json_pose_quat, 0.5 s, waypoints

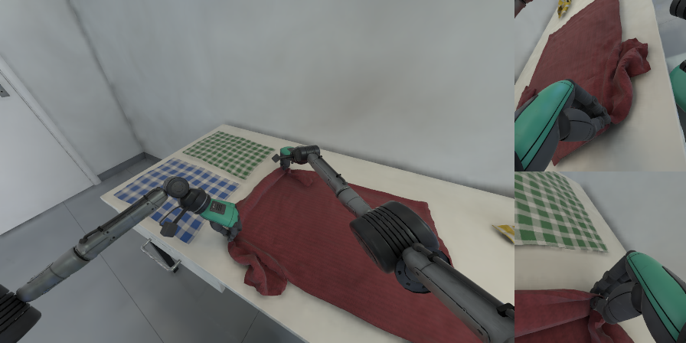R 775 -120 816, 25 6 -97, 94 22 25, 0, tips 14 35 123, 21 47 125, 3 47 125, -12 47 122, -28 49 109. L 427 85 813, -1 -5 -100, 5 100 -5, 0, tips 13 -51 122, 22 -49 125, 3 -53 127, -12 -47 122, -27 -49 109. Base. Head 0 32. Camera 150 0 1295, 77 0 -63, 0 -100 0
{"right": {"position": [0.775, -0.120, 0.816], "rotation": [0.081, 0.615, 0.778, 0.100], "gripper": 0.000, "thumb": [0.014, 0.035, 0.123], "index": [0.021, 0.047, 0.125], "middle": [0.003, 0.047, 0.125], "ring": [-0.012, 0.047, 0.122], "little": [-0.028, 0.049, 0.109]}, "left": {"position": [0.427, 0.085, 0.813], "rotation": [0.004, -0.023, -0.999, 0.024], "gripper": 0.000, "thumb": [0.013, -0.051, 0.122], "index": [0.022, -0.049, 0.125], "middle": [0.003, -0.053, 0.127], "ring": [-0.012, -0.047, 0.122], "little": [-0.027, -0.049, 0.109]}, "base": [0.000, 0.000, 0.000], "head": [-0.001, 0.550]}

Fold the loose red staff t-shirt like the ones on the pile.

{"right": {"gripper": 0.036, "thumb": [0.015, 0.021, 0.125], "index": [0.021, 0.073, 0.125], "middle": [0.005, 0.072, 0.126], "ring": [-0.013, 0.070, 0.122], "little": [-0.028, 0.074, 0.109]}, "left": {"gripper": 0.036, "thumb": [0.015, -0.019, 0.124], "index": [0.021, -0.072, 0.125], "middle": [0.004, -0.073, 0.125], "ring": [-0.012, -0.071, 0.122], "little": [-0.028, -0.072, 0.109]}}
